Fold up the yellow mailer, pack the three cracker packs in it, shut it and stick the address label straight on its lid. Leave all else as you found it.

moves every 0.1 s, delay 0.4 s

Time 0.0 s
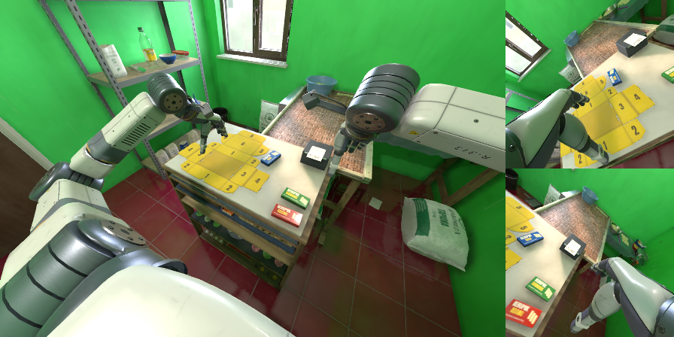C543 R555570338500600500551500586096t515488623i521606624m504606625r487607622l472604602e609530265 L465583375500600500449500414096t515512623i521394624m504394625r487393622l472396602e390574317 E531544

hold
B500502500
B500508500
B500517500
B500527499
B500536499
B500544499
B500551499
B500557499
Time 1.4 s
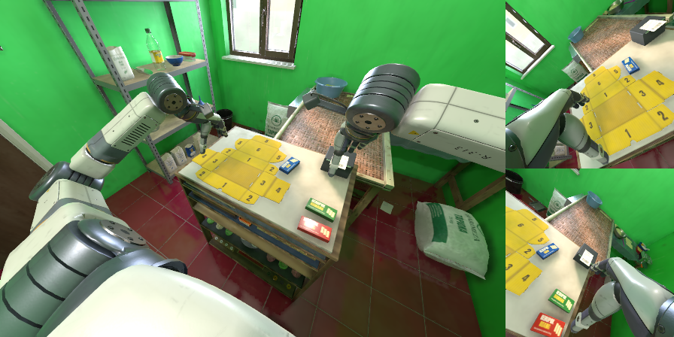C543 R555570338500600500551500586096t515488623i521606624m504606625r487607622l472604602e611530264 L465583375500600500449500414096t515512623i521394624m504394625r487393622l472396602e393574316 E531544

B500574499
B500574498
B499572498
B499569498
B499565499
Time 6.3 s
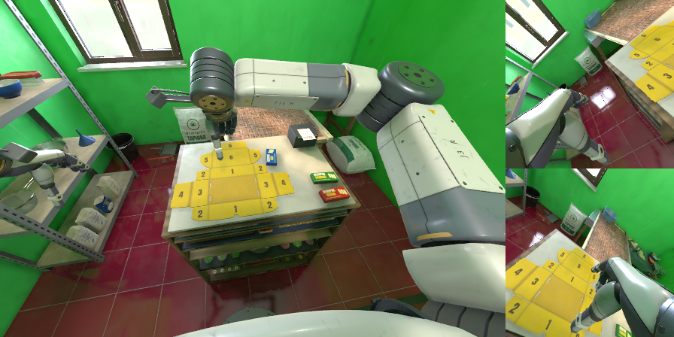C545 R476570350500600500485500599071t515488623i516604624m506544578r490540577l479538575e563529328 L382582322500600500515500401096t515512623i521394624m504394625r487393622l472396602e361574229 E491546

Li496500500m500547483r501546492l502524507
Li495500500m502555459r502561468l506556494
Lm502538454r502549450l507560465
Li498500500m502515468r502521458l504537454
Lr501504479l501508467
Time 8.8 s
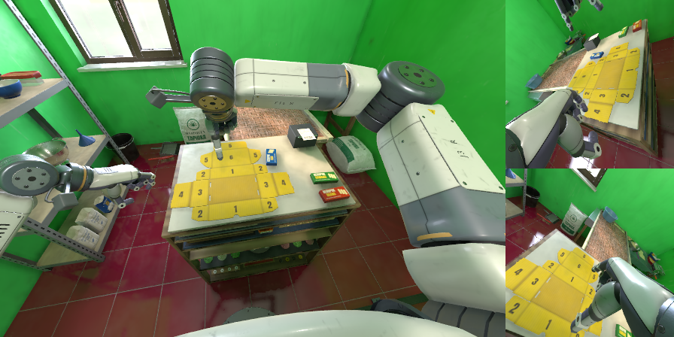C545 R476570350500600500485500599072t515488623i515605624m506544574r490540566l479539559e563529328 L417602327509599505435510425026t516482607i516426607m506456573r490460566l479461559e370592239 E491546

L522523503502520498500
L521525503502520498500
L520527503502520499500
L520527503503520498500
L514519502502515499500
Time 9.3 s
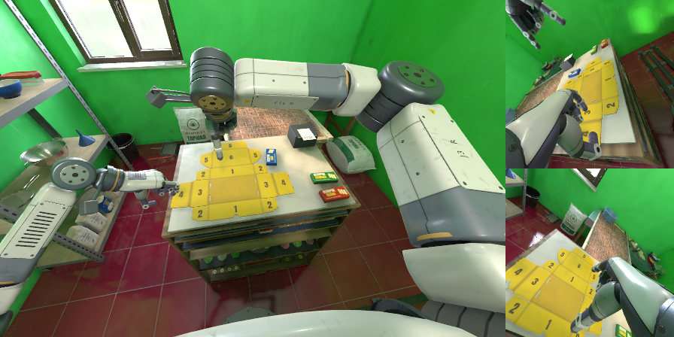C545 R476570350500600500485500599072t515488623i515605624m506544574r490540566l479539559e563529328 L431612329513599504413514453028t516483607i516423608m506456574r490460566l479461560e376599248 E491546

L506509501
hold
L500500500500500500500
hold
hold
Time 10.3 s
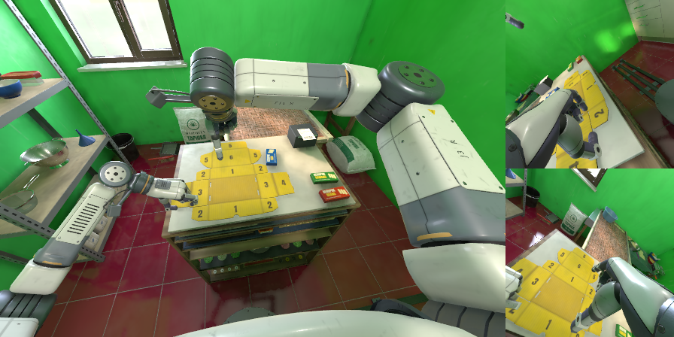C545 R476570350500600500485500599072t515488623i515605624m506544574r490540566l479539559e563529328 L441625330517598502403517486028t516483607i516423608m506456574r490460566l479461560e384605256 E491546

R495514500493508509500e503502500
R494516500491510511500e505503500
R493517501490513513500e505503500
R493519501488515514500e506503500
R493520502486517516500e507505500
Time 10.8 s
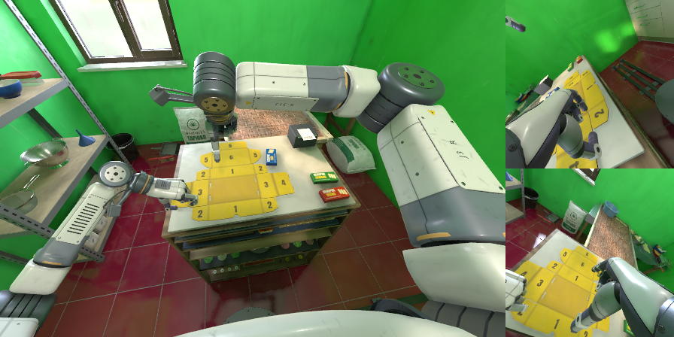C545 R474573350493600494491505599072t515488623i515605624m506544574r490540566l479539559e563530328 L441624330517598502403517486028t516483607i516423608m506456574r490460566l479461560e384605256 E491546

R493521502484520517500e508506500
R493522502482523518500e508506500
R492522502480525520500e509506500
R490520500477527522500e509507500
R486515495471529525500e510505499
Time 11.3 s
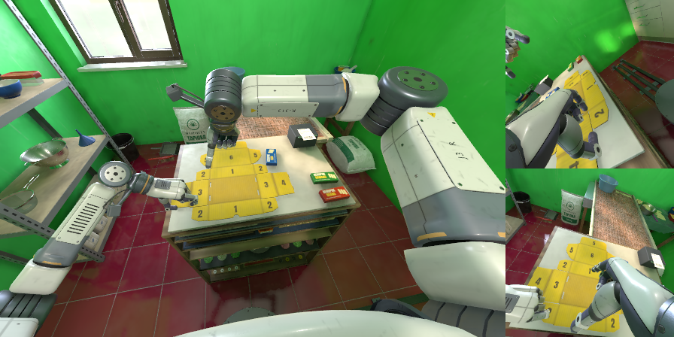C545 R470581349468593481510523597072t515488623i515606624m506544574r490540566l479539559e566532328 L441624330517598502403517486028t516483607i516423608m506456574r490460566l479461560e384605256 E491546

R479504487467527528500e509506499
R472488478465522530500e508505499
R466471470466516531500e507503499
R465456468467512532500e506501499
R468445471468511533500e505501499
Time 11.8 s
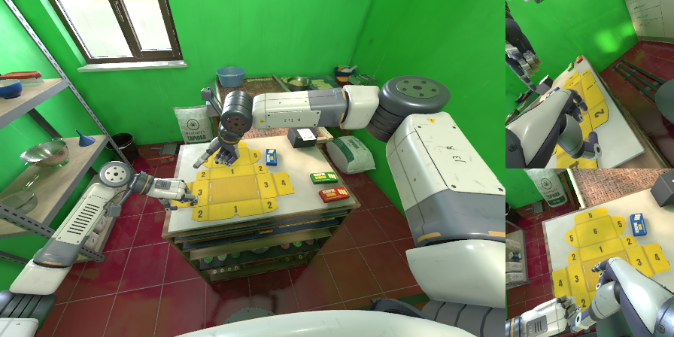C545 R463590349428565473532564569072t515488623i515606624m506544574r490540566l479539559e570535328 L441625330517598502403517486028t516483607i516423608m506456574r490460566l479461560e384605256 E491546

R474440478468511532500e506502499
R480439487467514530500e505502499 L500500500
R486439497466516529500e505502499
R492444506465519527500e506502499
R499450515465520525500
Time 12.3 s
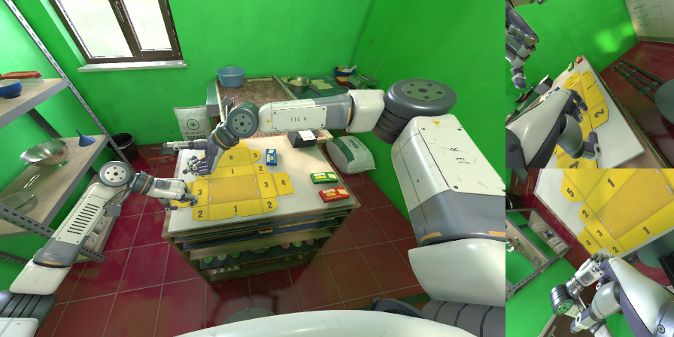C545 R447573336402502479500599513072t515488623i515606624m506544574r490540566l479539559e573536328 L441625330517598502403517486028t516483607i516423608m506456574r490460566l479461560e384605256 E491546

R504460522465521522500e505507500
R507469528465521520500e502511501
R507478531465520517500e498518503
R506486533466518515500e493528505
R506494536467517513500e491534505 Le502502499
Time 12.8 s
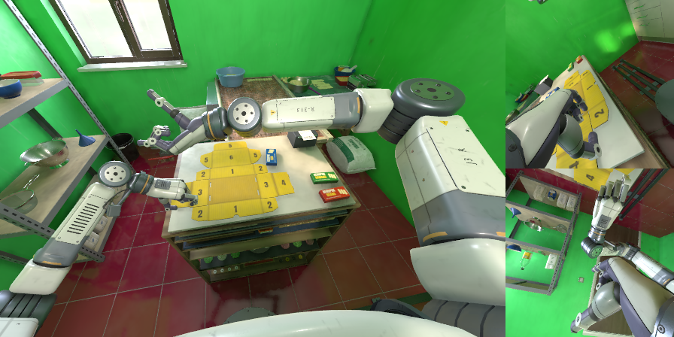C545 R441543338413456522451580466072t515488623i515606624m506544574r490540566l479539559e576536327 L441624330517598502403517486028t516483607i516423608m506456574r490460566l479461560e384605256 E491546

R508504539466516511500e489537504
R512515541463516509500e489539502
R515524539462515506500e491539500
R519535534460514503500e490539498
R520545526459512501500e492540496
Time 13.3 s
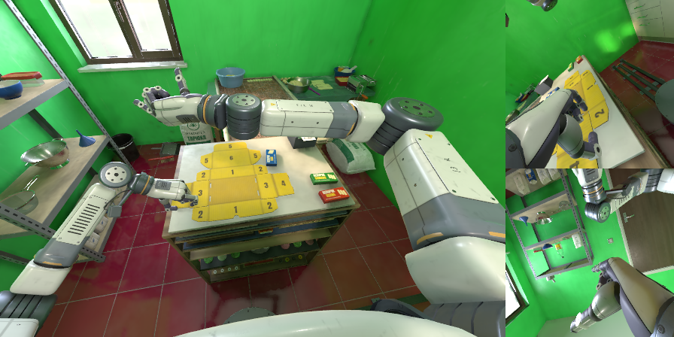C545 R445534356441464572420536453072t515488623i515606624m506544574r490540566l479539559e574546328 L441625330517598503403517486028t516483607i516423608m506456574r490460566l479461560e384605255 E491546

R520549519458510500500e491536495
R520554511458507498500e493535493
R521557502458505496500e494533492
R524556495459504494500e495531491
R526553491462503492500e496525492
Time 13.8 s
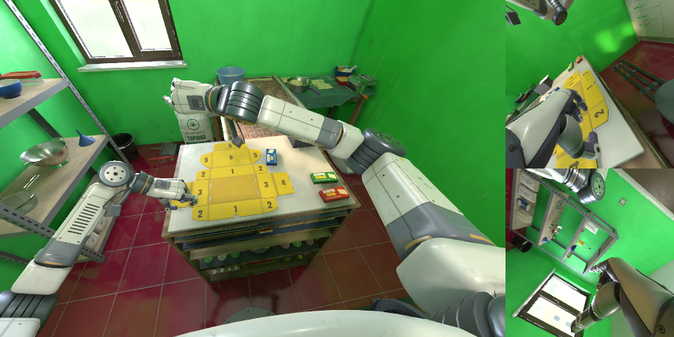C545 R454549375464516592407499464072t515488623i515606624m506544574r490540566l479539559e570564328 L441624330517598502403517486028t516483607i516423608m506456574r490460566l479461560e384605256 E491546

R526547489467503491500e497519493
R525541487471502490500e498515494
R525535485474502490500e498512495
R524530485477501490500e498510496
R521524486480501491500e499509496
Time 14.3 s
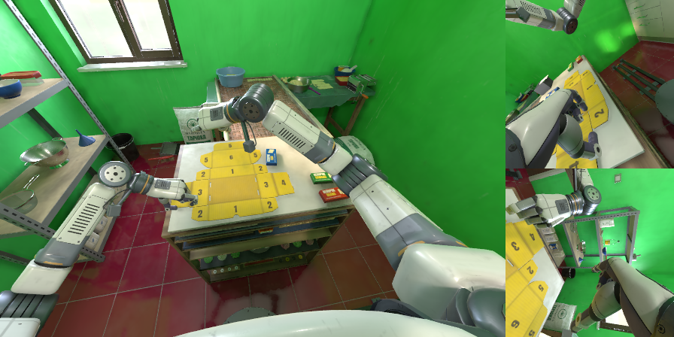C545 R466578374476575561403486479072t515488623i515606624m506544574r490540566l479539559e567580324 L441624330517598502403517486028t516483607i516423608m506456574r490460566l479461560e384605256 E491546

R519520486482500492500e498507497
R516516487485500494500e499506497
R514513488487499495500e499506497
R511510490490500496500e499505498
R508506493492499496500e499502499
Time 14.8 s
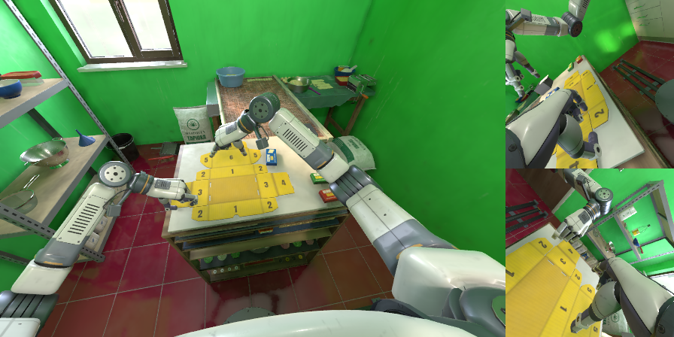C545 R478596366491597523401494486072t515488623i515606624m506544574r490540566l479539559e566586321 L441624330517598502403517486028t516483607i516423608m506456574r490460566l479461560e384605256 E491546

R506504496e499502499
R503502498497500499500e499501499
R501501499499500500500
hold
hold
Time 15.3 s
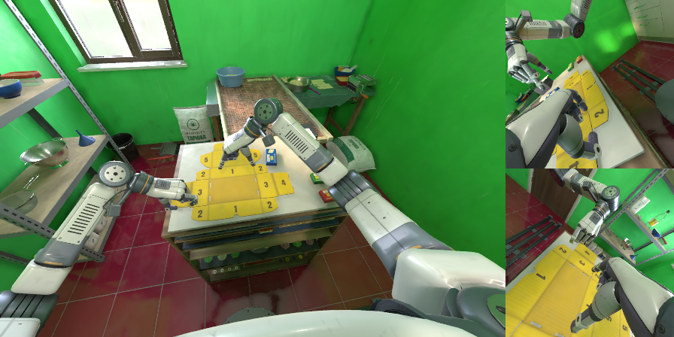C545 R485603359499600502401500486072t515488623i515606624m506544574r490540566l479539559e566589320 L441624330517598502403517486028t516483607i516423608m506456574r490460566l479461560e384605256 E491546

R500516500t500510502i500490502
R500532500t500512501i500489501
R500543499t500513501i500487500
R500542500t500509497i500490494
R500543500t500506496i500494495
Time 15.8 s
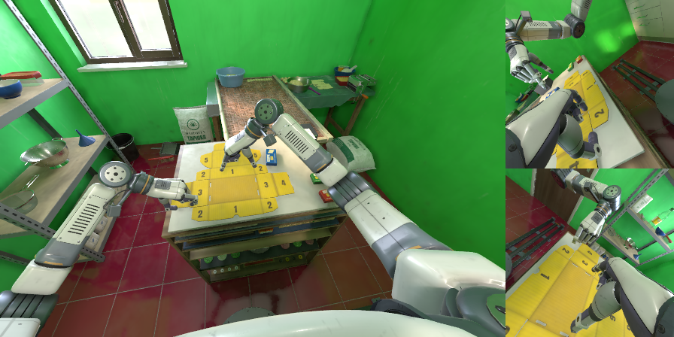C545 R486604359500600500401500485071t515488623i515605624m506544574r490540566l479539559e566590320 L441625330517598502403517486028t516483607i516423608m506456574r490460566l479461560e384605256 E491546

R500540500t500504495i500497496
R500526500t500504501i500497501
Rt500510501i500490498m500500497r500500497l500500498
Rt501500498i499500499m500499500r500500499l500500501
Rt499498496m500500501r500500501l500500501
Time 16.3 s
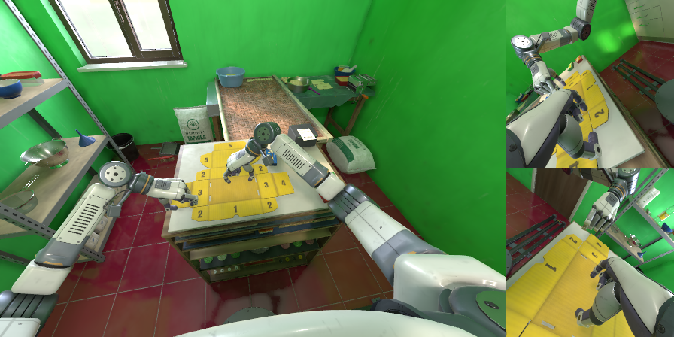C545 R486624359500600500401500485044t515506622i516587620m506544574r490540566l479539559e567598315 L441625330517598502403517486028t516483607i516423608m506456574r490460566l479461560e384605256 E491546

hold
R500505500t499498499r500500501 L504504501
R499514500 L510512502
R499521500 L516519503
R499520500 L518521503
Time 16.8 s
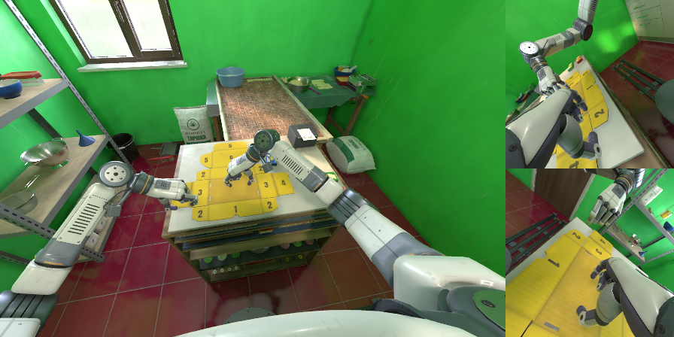C545 R486628359500600500401500485040t515509619i515585619m506543574r490540566l479539560e567600313 L441625330517598502403517486028t516483607i516423608m506456574r490460566l479461560e384605256 E491546

R500513500 L514516502
R501511499 L507509502
Ri501501500
hold
hold
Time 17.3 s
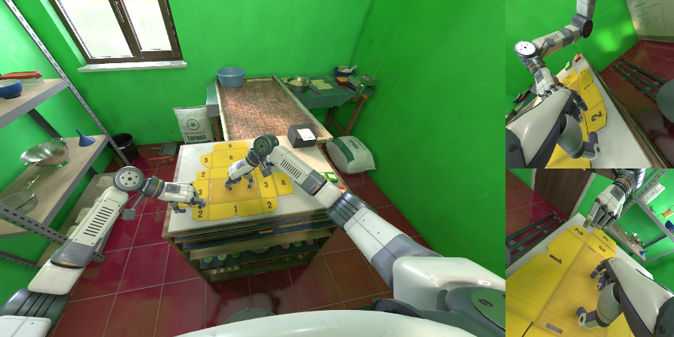C545 R486634359500600501401500485042t515507618i515586619m506544574r490540566l479539560e567602312 L447632331517599502403517486028t516483607i516423608m506456574r490460566l479461560e387608257 E491546

Ri501501501
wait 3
L499501502
Ri501501501 L499501503
hold
L500501502
hold
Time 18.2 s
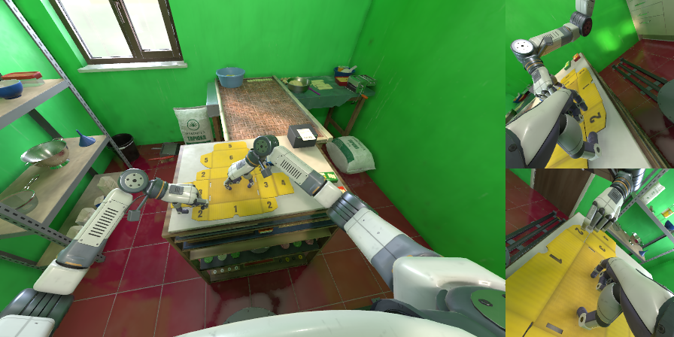C545 R486634359500600501401500486042t515507618i515586619m506544574r490540566l479539560e567602312 L448633332517598503403517486028t516483607i516423608m506456574r490460566l479461560e388609257 E491546

hold
R500514500 L501509502
R500518500 L503516502
Ri501502501 L507514503500500498500
L510505504500500496500
L508500504501500494500
L505498503501500492500
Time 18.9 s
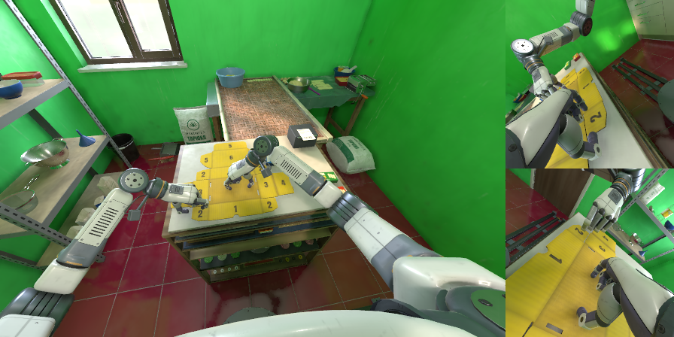C545 R486634360500600501401500486042t515507618i515586619m506544574r490540566l479539560e567602312 L448634332517599503403517486028t516483607i516423608m506456574r490460566l479461560e389610257 E491546

L504495503501501490500
Ri501504501 L505491503501501490500
L507488503501500490500t500496498
Rt498502500 L510486503501500491500t499495498
Ri500505501 L513485504500500492500
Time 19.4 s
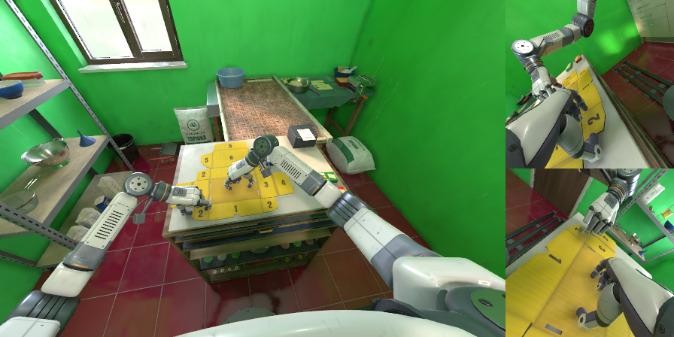C545 R486634360500600502401500486043t516506618i515585619m506544574r490540566l479539560e567602313 L450636333523597504404524486030t516485607i516423608m506456574r490460566l479461560e391612257 E491546

R501518499498500500500 L517484505500501494500t498494497
Rt499503501i500506502 L521487506500501495500t497493497
L524491506
Rt500504501i500507502 L527497507
Rt500504500 L527501508499500500500
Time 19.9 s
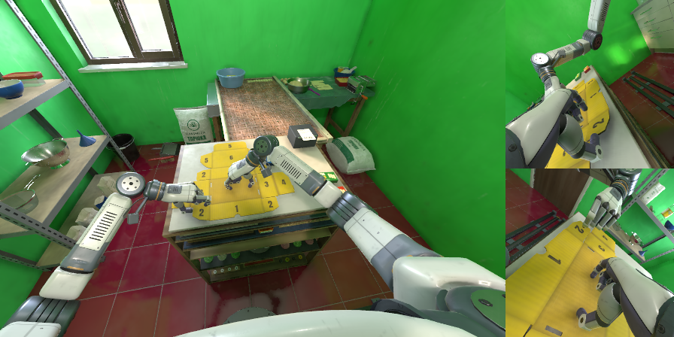C544 R486634360500600502401501486043t515506618i516584619m506544574r490540566l479539560e567602313 L452629333537593506408537486032t518486608i516423608m506456574r490460566l479461560e392613256 E491546

Rt501503500i500507501 L525507508498500503500t498503501
L521512507498500507500t498506502
L521513507498501511500t499505502
R499519500t501502500 L521514505498500515500t500504501
L519517506497500517500t501503501
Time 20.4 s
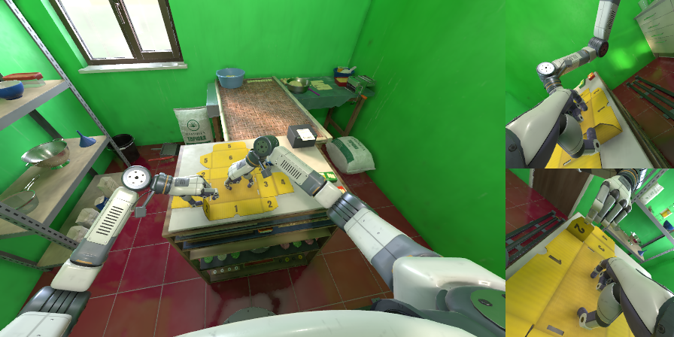C544 R486634360500600502401500486042t514507619i515586620m506544574r490540566l479539560e566602313 L462622334539592507409540487021t516476604i516423608m506456574r490460566l479461560e394613260 E491546

Ri500506500 L516519506497500516500
Rt501501499 L512519505498500511500
L509517504499500506500t501501500
Rt501501500 L506514503
Ri499505501 L503510503t501500500
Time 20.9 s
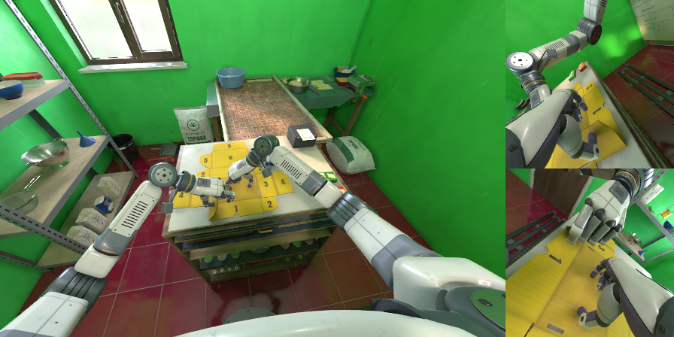C544 R486634360500600502401500486042t514508619i515586620m506544574r490540566l479539560e567602313 L472628336520598503403520486029t514483607i516423608m506456574r490460566l479461560e399612269 E491546

L500507503
hold
Rt502501500 Lt501499500
hold
hold
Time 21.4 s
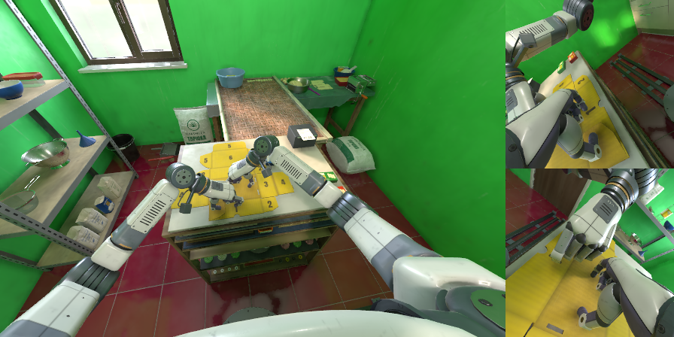C545 R486634360500600502401500486042t515508618i516587619m506544574r490540566l479539560e567602313 L476635336509600501401509486030t516484607i516423608m506456574r490460566l479461560e403612272 E491546

Rt502501501 L487485502
L474468504500500498500
L461466517500499497500
Ri499506502 L458481530500499497500t499500500
L456494541500499497500
L458501546500500497500
L463510549
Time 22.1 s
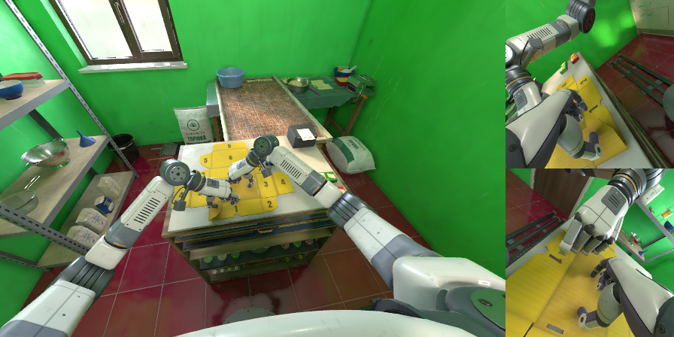C545 R486634360500600502401500486042t515508618i515586619m506544574r490540566l479539560e566602313 L472629336509600502401509486029t517483607i516423608m506456574r490460567l479461560e400610273 E491546

Rt502501500 L469517552500500498500
Ri498507500 L473522553500499498500
L474524552500499498500
L480526542
Rt503501500 L489527529501500499500
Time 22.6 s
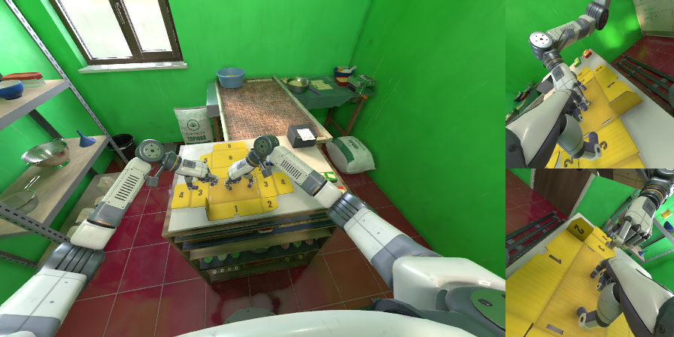C545 R486634360499600502401500486042t515507619i515586620m506544574r490540566l479539560e567602313 L452624354514599502402514485028t516483607i516423608m506456574r490460567l479461560e397602280 E491546

L500519516501500498500
L506509510501500496500
L506500506501500495500
L504499504501500493500
Ri499507501 L504496503501500491500t499498499
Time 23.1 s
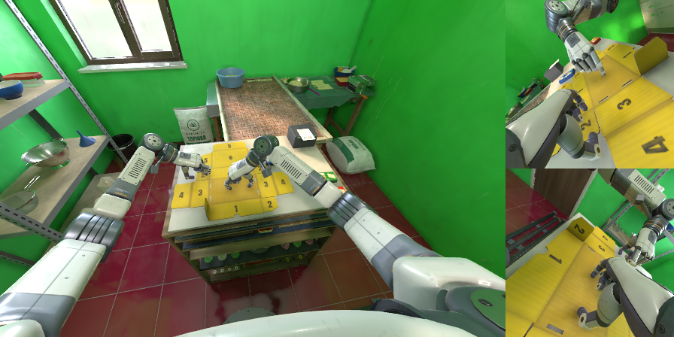C545 R486634360500600502401500485042t515508618i515586619m506544574r490540566l479539560e566602313 L442635374517598502403518485028t516483607i516423608m506456574r490460567l479461560e407594294 E491546

L505492503502500490500
Ri499508501 L507488503501500490500t499496498
L509487504501501492500
L514486505501501493500t499495497
L518486505501501494500t499494497
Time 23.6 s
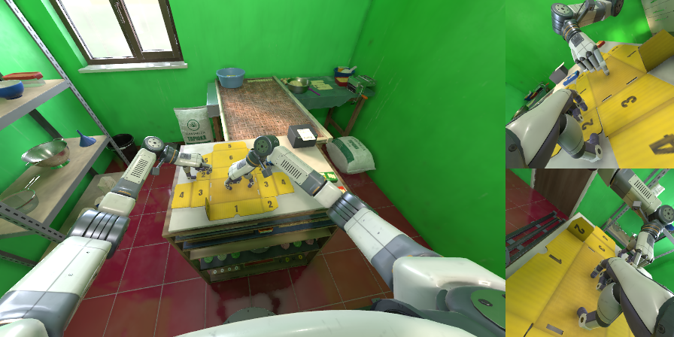C545 R486634360500600502401500485043t515507618i515586619m506544574r490540566l479539560e567602313 L444635376527596504405527485031t517486608i516423608m506456574r490460567l479461560e409594295 E491546

Ri499509501 L522489505
L523493505
Rt501501501 L525497505
L525501506t501502501
Ri500505501 L525507506498500503500t501503501
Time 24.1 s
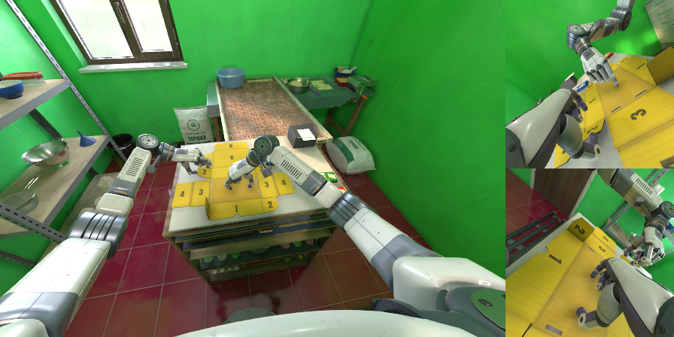C544 R486634360500600502401500486043t516507618i515587619m506544574r490540566l479539560e567602313 L447626377538592507409539486028t515483606i516423608m506456574r490460567l479461560e410594295 E491546

Rt500499501i500504501 L523513506497500507500t501505502
Ri500503500 L522519506497500512500t501507502
Rt500498500 L521518506497500515500t501505501
Ri500502500 L520519506497500517500
Rt499498501 L518520506497500516500
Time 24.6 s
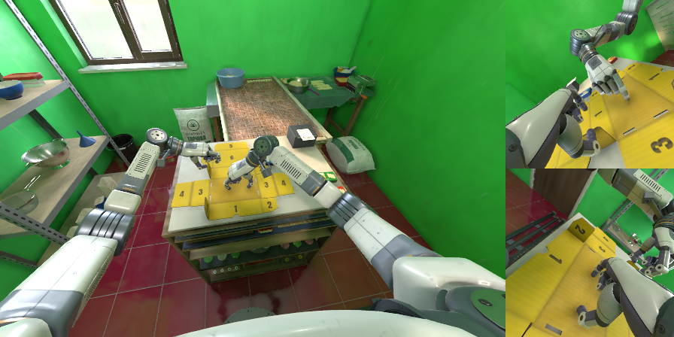C544 R486634360500600502401500486042t516509618i514589620m506544574r490540566l479539560e566602313 L457621379538592507409539486022t515477604i516423608m506456574r490460567l479461560e413594297 E491546

Rt499498501i500502501 L514520505498500511500t500501500
L509518504499500506500
Ri501501501 L505514504
Rt498499501 L503511504
Lt500499499
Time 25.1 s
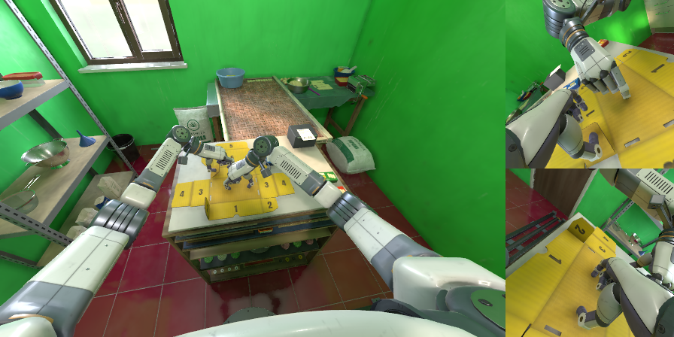C545 R486634360500600501401500486043t516508618i514588619m506544574r490540566l479539560e566602313 L467630380514599502402514485030t516484607i516423608m506456574r490460567l479461560e420592301 E491546

L501505503
Rt497499500i501501501
hold
L500504502t499500500
Rt497500501i501501502
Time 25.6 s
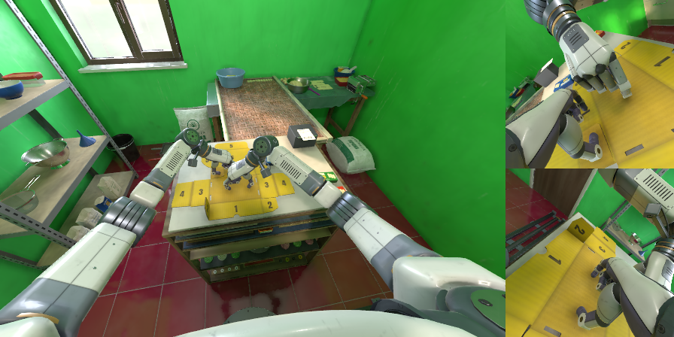C544 R485634360500600502401500486043t516507618i515587619m506544574r490540566l479539560e567602313 L470635380509600502402509485029t516484607i516423608m506456574r490460567l479461560e424592302 E491546

Rt497501501
Ri501500502 L494494500
L484477495499500499500t500499500
Rt496501500 L470468488500500498500
Ri502499501 L459474481500500497500e460504482
L452488477500501497500e458507477
L449497476499501497500
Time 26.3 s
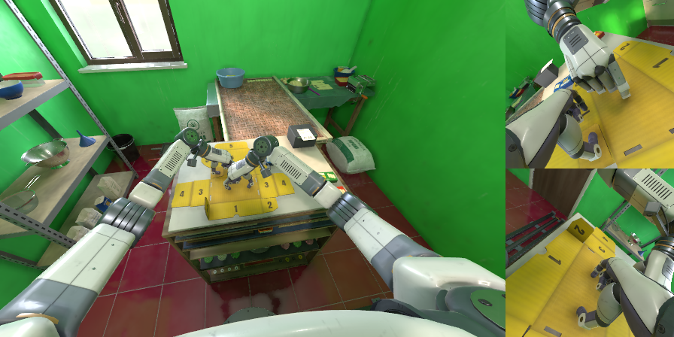C545 R485634360499600501401500486043t516508618i515587620m506544574r490540566l479539560e566602312 L469633379509600502402509485029t515483607i516423608m506456574r490460567l479461560e423592301 E491546

L451506476499501497500
L453514475499501497500
Ri502499501 L454521473
L454524472500501498500
Ri502498501 L462526477500500498500
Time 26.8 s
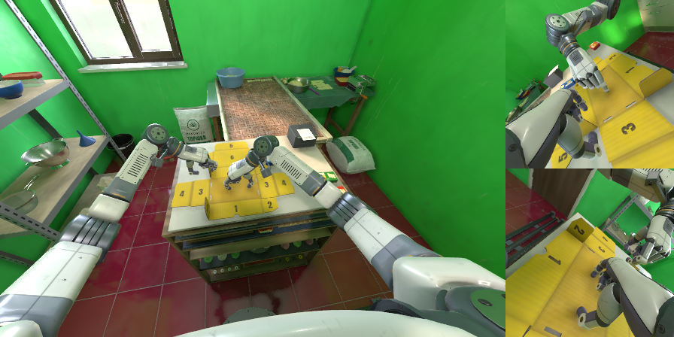C545 R485634360499600501401499487043t516507618i515587620m506544574r490540566l479539560e567602312 L448623368513599503402513486028t516483607i516423608m506456574r490460567l479461560e405595292 E491546

Rt496502501 L474527485499500498500
L489522494499501498500
L501513500500500497500
L507503503500500495500
Ri501497500 L506498503500500494500
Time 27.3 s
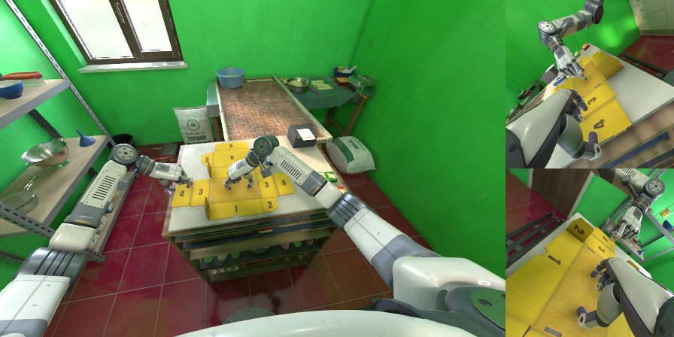C544 R486634360499600501401500487043t516507618i515587619m506544574r490540566l479539560e567602313 L428632355517599503402517486028t516483607i516423608m506456574r490460567l479461560e391600276 E491546

L505495503500501492500
L505492504501500491500t501498499
Rt495501500 L507488504501500491500
Ri501497501 L509486504500500493500t501497498
L513484504t501496497
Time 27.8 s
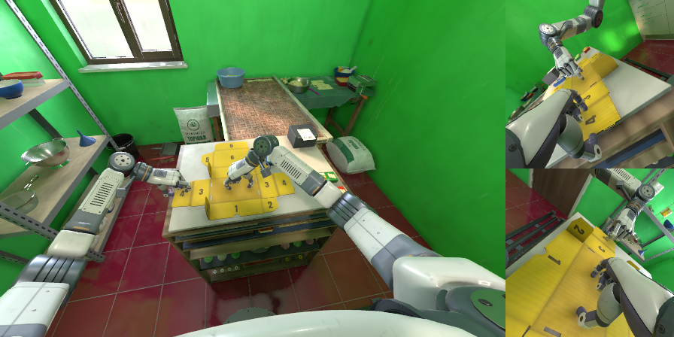C545 R486634360500600501401501487043t516507619i515587619m506544574r490540566l479539560e567602313 L427635353524597504404524487030t515485608i516423608m506456574r490460567l479461560e391603273 E491546

L517483504t501495497
Rt496503500 L520486504t500495498
L522489505t500495498
L514494504499501499500
Rt496503500 L496500502
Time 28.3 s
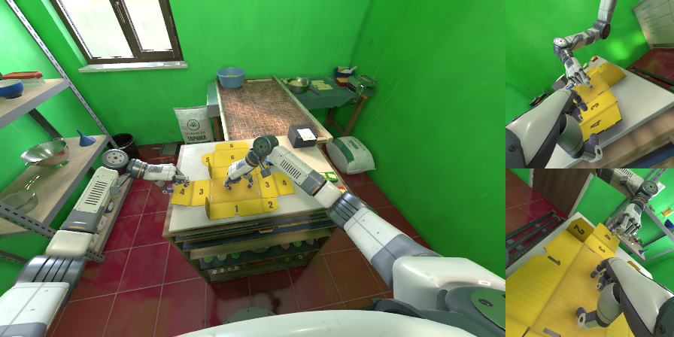C544 R486634360501600502401501487044t516506619i515586619m506544574r490540566l479539560e567602313 L429628354533594505407534487031t516485607i516423608m506456574r490460567l479461560e392603273 E491546

L481513500499501502500
L475531500499500506500t500502501
Ri502496501 L481539500498500508500t500503501
L491533502t500503501
Rt496501500 L499518503
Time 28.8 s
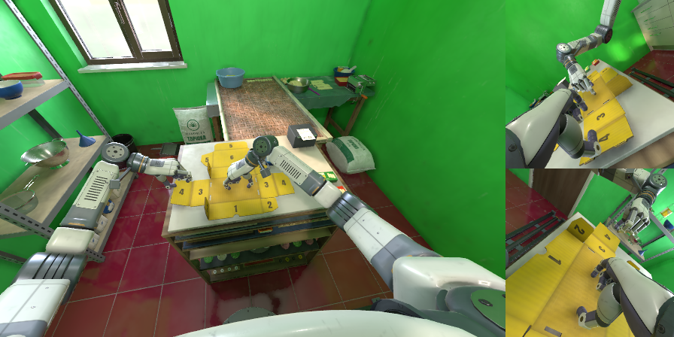C545 R485634360500600501401500487043t516508618i515588619m506544574r490540566l479539560e566602313 L431622353533594505407534487025t516480605i516423608m506456574r490460567l479461560e391602274 E491546

Ri502496501 L501509503
Ri502495501
hold
L500502503
hold
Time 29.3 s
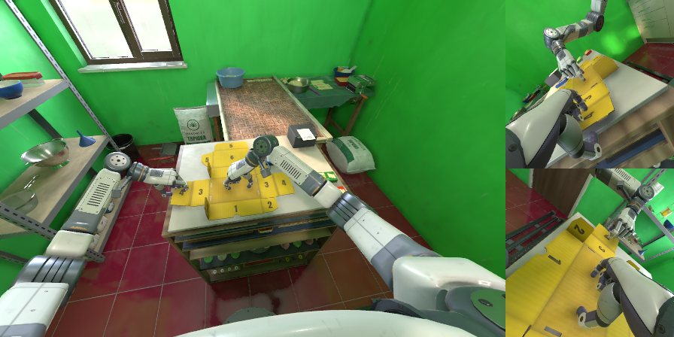C545 R485634360500600501401500487043t516508618i515587619m506544574r490540566l479539560e567602313 L425635353526596503404526487028t516483606i516423608m506456574r490460567l479461560e391602272 E491546

hold
Ri502495502 L500503503
L500504504
hold
Ri502495501
L499502503
hold
L500502503
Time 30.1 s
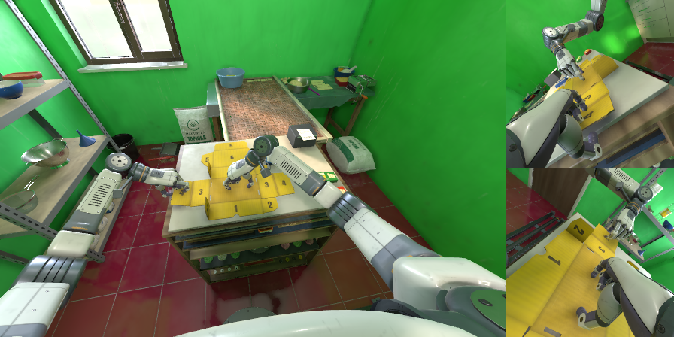C545 R485634360499600501401500487043t516507618i515586620m506544574r490540566l479539560e567602313 L425635353526597503404526487028t516483607i516423608m506456574r490460567l479461560e391603273 E491546

L507502504
Rt496503500 L516500505
Ri502495500 L521486506501500494500
L522469506502500488500e502500502
L518464506501500487500
L516470505501500490500
L515475505500500492500
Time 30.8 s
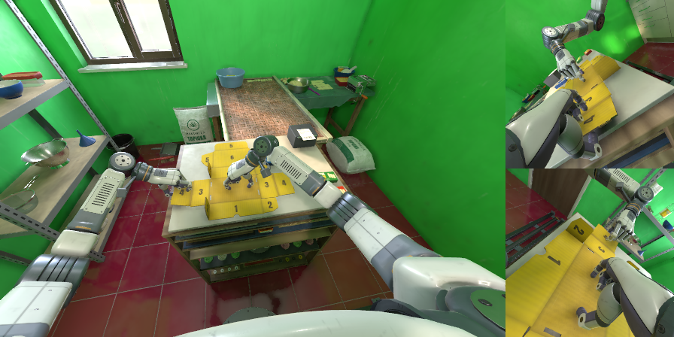C545 R485634360499600501401500487043t516507618i515586620m506544574r490540566l479539560e567602313 L430635354526596503404526487028t516483607i516423608m506456574r490460567l479461560e392603273 E491546

L516476505500500494500
L525473507500500495500
L535471508
Ri501494501 L545476509500500500500
L551484510499500505500
